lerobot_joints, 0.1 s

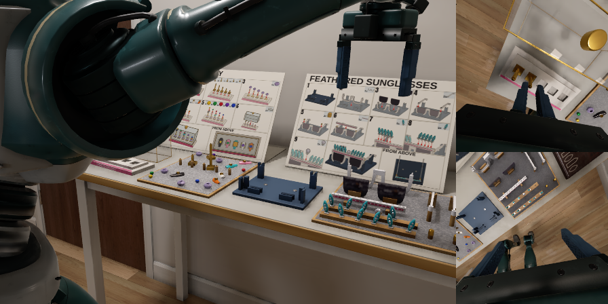R joints 125 44 -109 86 -66 98 -141, 489 -257 297, 0 0 -100, 0 -100 0, 110. L joints 90 103 -96 117 -93 84 -127, 295 481 86, 1 0 -100, 63 -78 0, 16. Torso joints 333. Base. Camera -120 -647 376, 58 76 -28, 79 -61 1
{"right_j1.pos": 124.8, "right_j2.pos": 43.9, "right_j3.pos": -109.4, "right_j4.pos": 85.7, "right_j5.pos": -66.0, "right_j6.pos": 97.5, "right_j7.pos": -140.8, "right_grip.pos": 100, "left_j1.pos": 89.5, "left_j2.pos": 102.9, "left_j3.pos": -96.2, "left_j4.pos": 117.2, "left_j5.pos": -93.1, "left_j6.pos": 83.7, "left_j7.pos": -126.7, "left_grip.pos": 15, "t1.pos": 332.8, "forward.pos": 0.0, "left.pos": 0.0, "turn_left.pos": 0.0}

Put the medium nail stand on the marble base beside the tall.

{"right_j1.pos": 124.7, "right_j2.pos": 43.8, "right_j3.pos": -109.4, "right_j4.pos": 85.6, "right_j5.pos": -66.0, "right_j6.pos": 97.5, "right_j7.pos": -140.9, "right_grip.pos": 100, "left_j1.pos": 90.6, "left_j2.pos": 97.0, "left_j3.pos": -92.6, "left_j4.pos": 115.4, "left_j5.pos": -90.8, "left_j6.pos": 88.3, "left_j7.pos": -124.8, "left_grip.pos": 15, "t1.pos": 332.8, "forward.pos": 0.0, "left.pos": 0.1, "turn_left.pos": 0.0}
